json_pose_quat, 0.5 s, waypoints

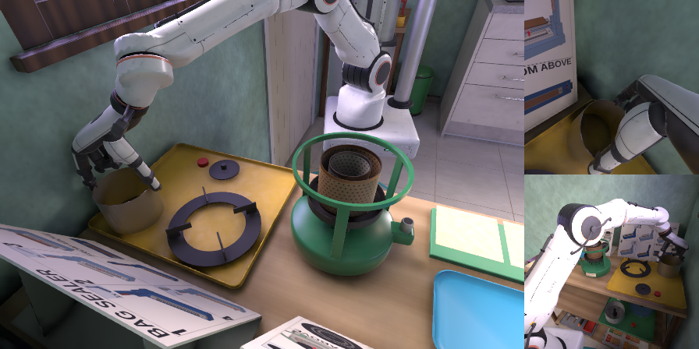R 604 -551 102, 0 0 -100, 13 -99 0, 89, tips 21 -9 177, 21 140 179, 9 62 94, -14 57 83, -30 58 75. Base. Camera 1012 -121 527, -73 -19 -65, -19 98 -6
{"arm": {"position": [0.604, -0.551, 0.102], "rotation": [0.000, -0.998, -0.063, 0.002], "gripper": 0.089, "thumb": [0.021, -0.009, 0.177], "index": [0.021, 0.140, 0.179], "middle": [0.009, 0.062, 0.094], "ring": [-0.014, 0.057, 0.083], "little": [-0.030, 0.058, 0.075]}, "base": [0.000, 0.000, 0.000]}

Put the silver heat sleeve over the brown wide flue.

{"arm": {"position": [0.604, -0.513, 0.163], "rotation": [0.001, -0.998, -0.062, 0.002], "gripper": 0.074, "thumb": [0.022, 0.009, 0.181], "index": [0.021, 0.122, 0.181], "middle": [0.009, 0.064, 0.089], "ring": [-0.014, 0.059, 0.081], "little": [-0.031, 0.059, 0.072]}}
